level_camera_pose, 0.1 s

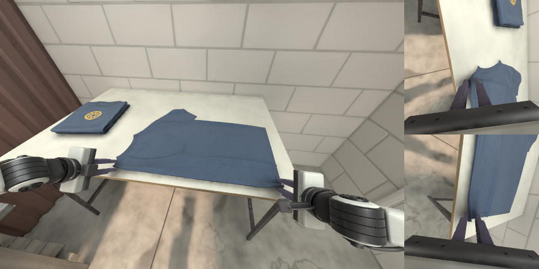R 283 457 244, 8 76 64, 10 -64 76, 22. L -365 459 331, 9 77 64, 10 -64 76, 22. Base. Head 7 41. Camera 489, 0 66 75, 100 0 0
R571614311508576564510436576022 L409615333509577564510436576022 B500500500 E500500

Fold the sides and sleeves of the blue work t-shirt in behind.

R572614310508578562510438577025 L407615332509578562510437577025 E499500
